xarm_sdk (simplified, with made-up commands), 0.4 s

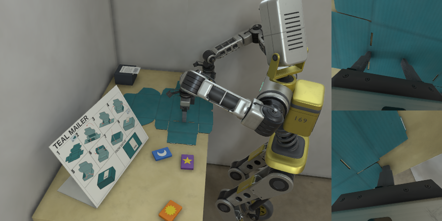R 436 -277 12, 1 -1 -100, 1 -100 1, 0. L 452 4 15, 0 0 -100, 32 -95 0, 84. Base. Camera 23 1106 960, 35 -71 -62, -90 -44 0
right.set_servo_cartesian([435.6, -276.9, 12.2, 179.3, -0.4, 0.4])
right.set_gripper_position(0)
left.set_servo_cartesian([451.6, 3.9, 14.8, -179.9, -0.2, 18.7])
left.set_gripper_position(649)
base.move(0.0, 0.0, 0.0)

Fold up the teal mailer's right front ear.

right.set_servo_cartesian([434.5, -267.6, 32.8, 180.0, -0.1, 1.9])
left.set_servo_cartesian([451.6, 3.7, -2.2, -180.0, 0.1, 18.7])
base.move(0.0, 0.1, 0.0)
